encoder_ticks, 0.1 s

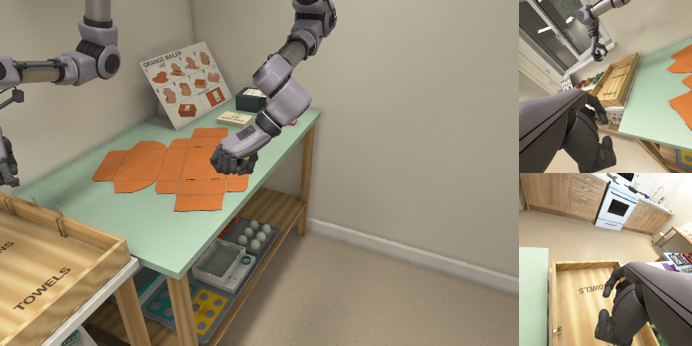R joints -2 12 107 33 -87 -36, 401 -267 972, -19 -5 -98, 71 69 -18, 10, tips 16 29 108, 22 63 109, 5 44 74, -11 40 66, -27 37 60. L joints -50 1 132 42 -54 -64, 171 162 954, 11 -13 -99, -66 73 -17, 10, tips 16 -29 109, 22 -64 109, 5 -44 75, -11 -40 66, -27 -38 59. Torso joints 747. Base. Camera 820 523 1430, -77 -35 -53, -40 91 -1
2028,2184,3262,2426,1062,1636,10,16,29,108,22,63,109,5,44,74,-11,40,66,-27,37,60,1478,2059,3545,2527,1436,1319,10,16,-29,109,22,-64,109,5,-44,75,-11,-40,66,-27,-38,59,747,0,0,2048

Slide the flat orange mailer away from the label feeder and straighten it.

2029,2181,3262,2422,1060,1634,10,16,29,108,22,63,109,5,44,75,-11,40,66,-27,38,60,1478,2062,3545,2529,1438,1320,10,16,-30,108,22,-64,109,5,-44,75,-11,-40,67,-27,-38,60,747,-15,5,1965
